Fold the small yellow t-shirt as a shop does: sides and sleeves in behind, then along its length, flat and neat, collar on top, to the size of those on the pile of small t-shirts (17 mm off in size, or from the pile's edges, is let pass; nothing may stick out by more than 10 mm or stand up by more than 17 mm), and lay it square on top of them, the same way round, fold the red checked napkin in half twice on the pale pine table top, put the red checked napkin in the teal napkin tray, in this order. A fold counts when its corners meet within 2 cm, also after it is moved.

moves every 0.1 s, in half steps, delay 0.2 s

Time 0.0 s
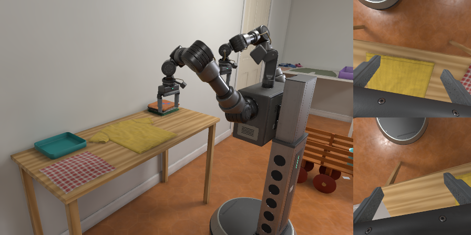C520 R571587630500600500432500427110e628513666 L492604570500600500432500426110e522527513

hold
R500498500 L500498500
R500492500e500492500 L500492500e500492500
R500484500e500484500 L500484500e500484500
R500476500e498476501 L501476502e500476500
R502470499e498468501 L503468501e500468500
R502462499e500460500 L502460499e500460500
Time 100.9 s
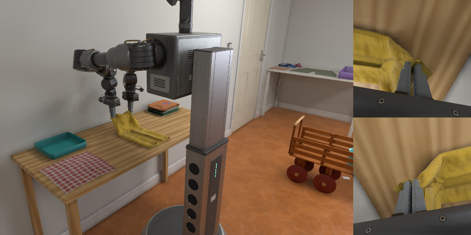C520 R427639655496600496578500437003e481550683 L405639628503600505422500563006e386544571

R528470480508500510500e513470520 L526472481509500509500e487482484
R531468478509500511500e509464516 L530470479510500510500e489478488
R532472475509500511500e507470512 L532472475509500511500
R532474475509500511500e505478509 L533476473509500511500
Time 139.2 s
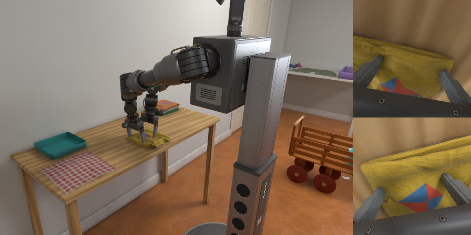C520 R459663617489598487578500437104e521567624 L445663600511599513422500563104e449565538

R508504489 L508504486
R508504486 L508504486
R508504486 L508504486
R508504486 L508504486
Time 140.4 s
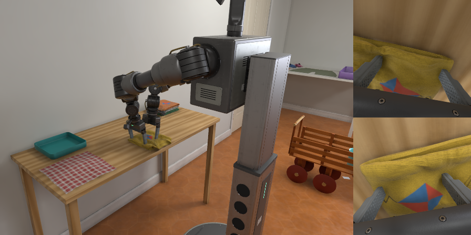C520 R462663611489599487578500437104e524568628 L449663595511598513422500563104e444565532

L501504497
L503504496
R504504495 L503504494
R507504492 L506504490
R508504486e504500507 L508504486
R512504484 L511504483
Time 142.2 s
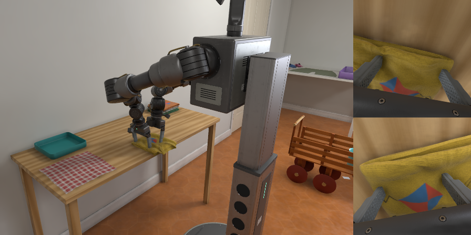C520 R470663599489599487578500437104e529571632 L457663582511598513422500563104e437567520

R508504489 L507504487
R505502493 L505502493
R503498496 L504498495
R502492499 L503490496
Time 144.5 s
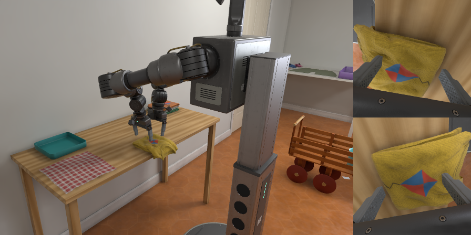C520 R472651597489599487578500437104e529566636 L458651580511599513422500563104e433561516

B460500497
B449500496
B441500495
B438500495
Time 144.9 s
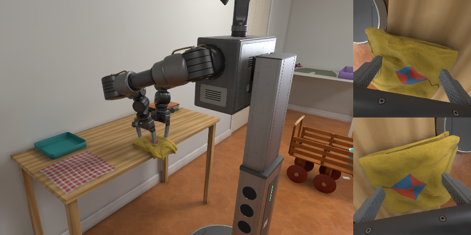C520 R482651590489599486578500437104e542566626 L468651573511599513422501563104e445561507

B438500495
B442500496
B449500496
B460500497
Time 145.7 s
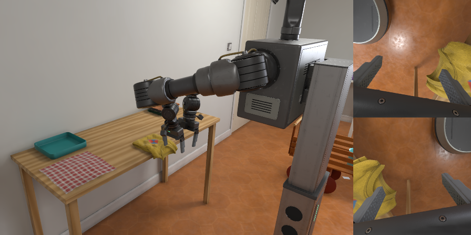C520 R517650564488598487576501435104e575566602 L503650547511599513424500565104e475561485

hold
hold
hold
hold
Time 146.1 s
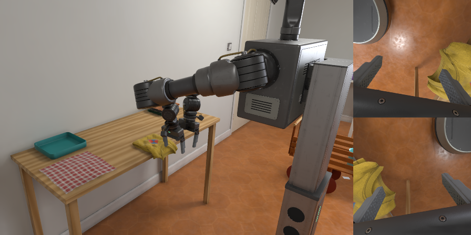C520 R516651565489599487576500435104e574566602 L502651548511599513424500565104e475561485

hold
hold
hold
L502498499
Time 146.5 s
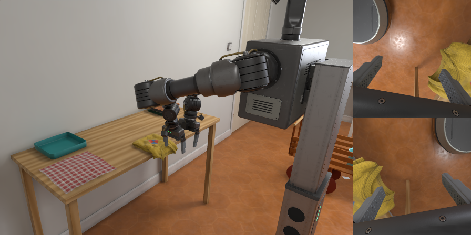C520 R516651564489599487576500435104e574566602 L502651548511599513424500565104e475561485

L502500499
R500500500501500502500 L500502500501500502500
R501502502501498506500 L499504498503500505500
R502504503502498508500 L499506498504498507500
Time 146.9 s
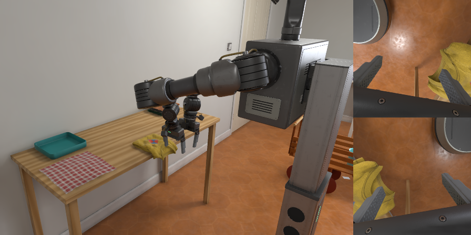C520 R516651564488598487576500435104e574566602 L502651548511599513424500565104e475561485

R503504505503496510500 L501508497505498509500
R501504502504496511500 L501508497504498511500
R503504505505496513500 L500510496505498513500
R503506505506496515500 L501512497506498515500
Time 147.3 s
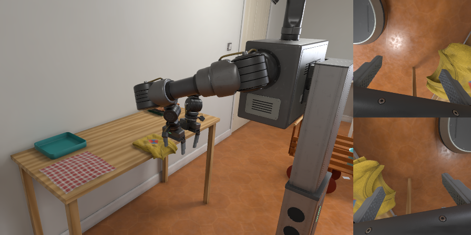C520 R516651565483598489578506437104e578567605 L502652547506599516423494564104e475562484

R503506505505494518500 L498512497507498517500
R503506505507494521500 L499512498508496518500
R504508507508492523500 L498514497509496520500
R504510507508492523500 L500516496509496520500
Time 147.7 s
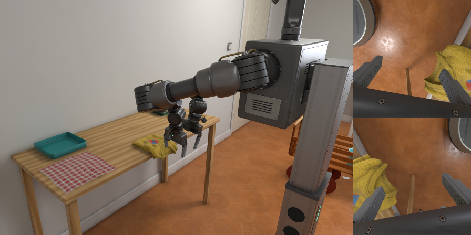C520 R517652566472596492578517440104e583570609 L501654547495598520423483562104e476564484

R502508508508492523500 L498516497510496522500
R501508506507492526500 L498516497511494524500
R501508506507492526500 L498516497509494525500
R502510508507492526500 L497514499509496525500
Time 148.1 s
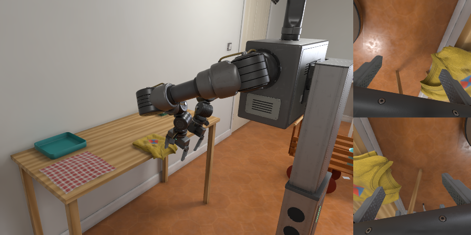C520 R517654567458590496577534446104e592574613 L501658546480594526425468558104e478569484

R501508506509492525500 L498512501509496525500
R499508507509494525500e538516511 L496512500509494525500e521520518
R497508506507494526497 L496512500509494525497
R498508508507492526497 L496512500509494525500
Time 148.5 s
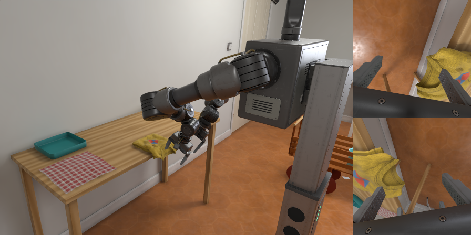C520 R517656569443582498573550453104e601578615 L501661546463587531430451553104e482573487

R497508506507492526497 L495510503509494525500
R495508507509492525500 L493508504509494525500
R494508506509492525500 L493508504510494526500
R492508507507492526500 L493506504510494526500
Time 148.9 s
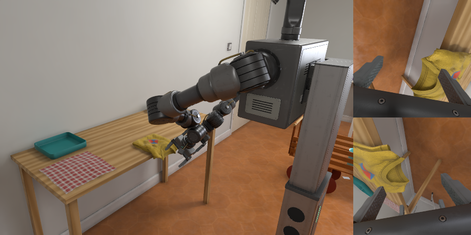C520 R517658570429571499565564460101e608582616 L499663546447577535438437546101e488579490

R493510508507492526500 L492506507511494524500
R493508508508494527500 L492506507511492524500
R492508507510494526500 L491504509512492525500
R491508505509492525500e503526480 L492504507511492524500
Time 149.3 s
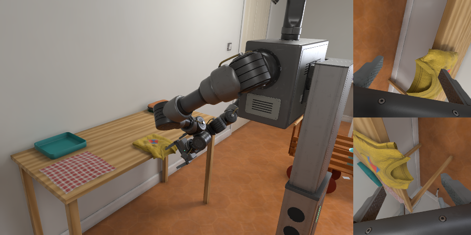C520 R516660572418558498555577468101e612588613 L498664547433564537448423538101e494585492

R490506506509492525500e500524479 L491500509511492524500
R490508506507492526500 L490502510511492524500
R490508506507492526500 L490500510511492524500
R490508506508494523500 L491500509511492524500
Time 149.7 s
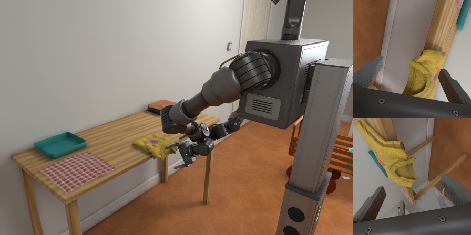C520 R514661573410543497542587476101e612593608 L496665549421548537460413529101e502590495

R490506506507494521500 L491500509510492522500
R491506505506494519500 L491500509511492519500
R492506502508494518500 L491500509509492516500
R492506502507496517500 L493500508508494514500
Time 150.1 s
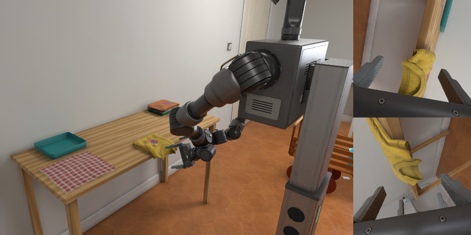C520 R511663575404528494528594482101e612599602 L494665552412532536474406520101e510593499

R493506504505496513500 L495498507507494512500
R493504504504496511500 L496500505506496510500
R495504503503498510500 L496500505505496509500
R496502500502498508500 L496500505504496507500
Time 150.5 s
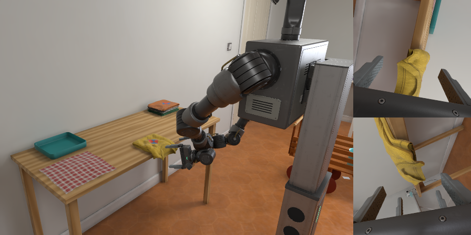C520 R510664575402517492518598487101e611603596 L493665553408521533482403514101e516595502

L497498504503498505500
R500502500501500502500
R500502500501500502500
hold
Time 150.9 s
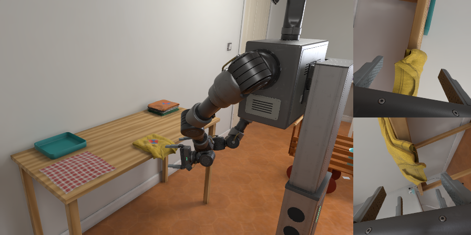C520 R509665575401513490514598489101e611605593 L492665554406516532487401511101e519595503

hold
R497502502 L497502502
R492504507 L491506505
R485506510 L485508510500498500500
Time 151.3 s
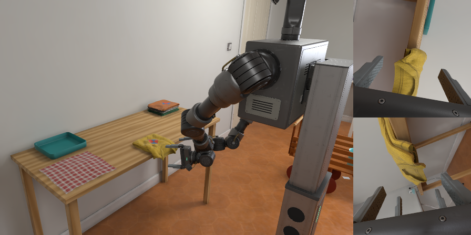C520 R509665575401512490513599489101e611606593 L492665554407516532487401511101e519595503

R481508515499500498500 L480510513
R477508517 L477508517
R475506521 L475506521e518492515
R473504522 L473502522e515492515
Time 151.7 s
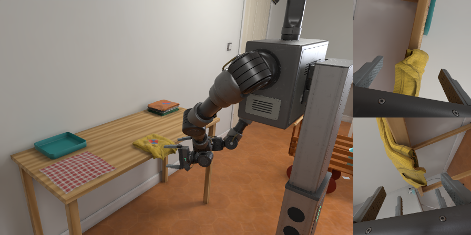C520 R506666578401513490514598489101e608606590 L488667556406516531487401511101e522595505

R472502520 L473500522e508494510
R473502522 L471500523499500498500e498496505
R472500520 L471500523e497496504
R471500523 L471500523e501500502
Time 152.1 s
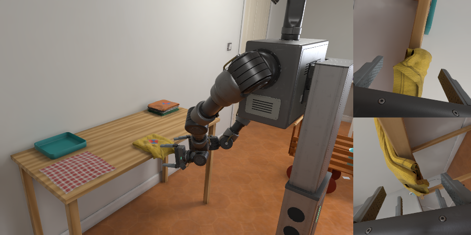C520 R501667582401513490514598489101e604607585 L483667561406516531487401511101e524594507

R470498521 L471502523e506502499
R471498523 L473502522e511504499
R476500518 L477500517e512506500
R483502514 L483500514e509504500
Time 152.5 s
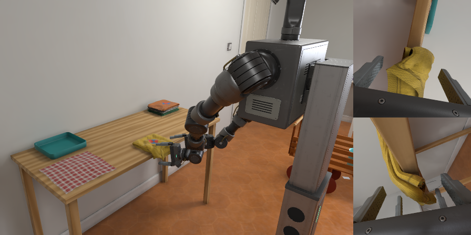C520 R495667587401513490514598489101e597607577 L477667566406517531486402511101e526594507

R490502510500500500497 L487500510500500500496e503504498
R496496505 L495496503e492498498
R502492499500500500494e512498521 L502494499500500500494e480492497
R505490497e522498536 L505492497e476490497
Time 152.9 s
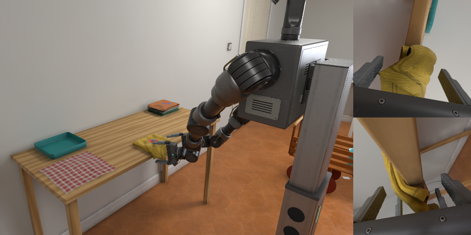C520 R491667589401513490514598489101e593607572 L474667568406516531486402511100e527595507

R507492496500500500493e523496542 L507492496500500500492e477490499
R507494496e520494537 L506490494e482490501
R509494495500500500492 L506492494500500500493
R508492493 L506494494
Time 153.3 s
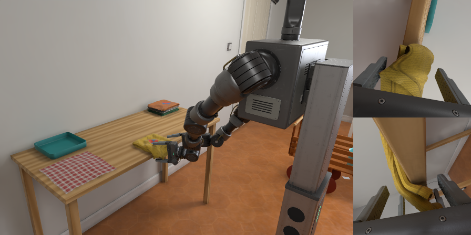C520 R492665589401513490514598489088e597606580 L475666568406517531486402511087e522593507

R508494493500500500490 L506494494502500499490
R506496494 L506496494
R504498495500500500490 L504498495500500500490
R504500495 L504500495
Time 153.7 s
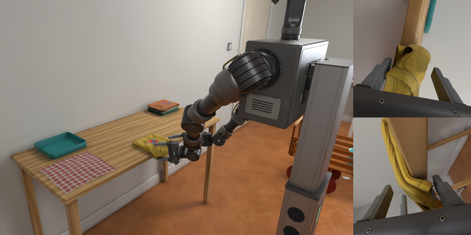C520 R494664588401513490514598489070e600605584 L476664567406517531486402511070e519592507

R505500497 L505500497
R503500498 L503500498
hold
hold
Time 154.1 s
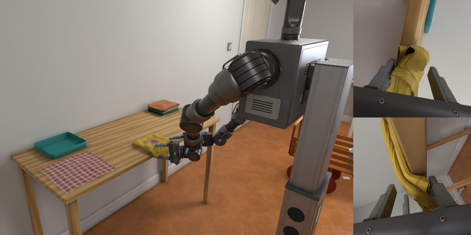C520 R495664587401513490514598489060e601605585 L477664566406517531486402511060e519592507

R500500500500500500491 L500500500500500500491
hold
R502500499 L502500499
hold
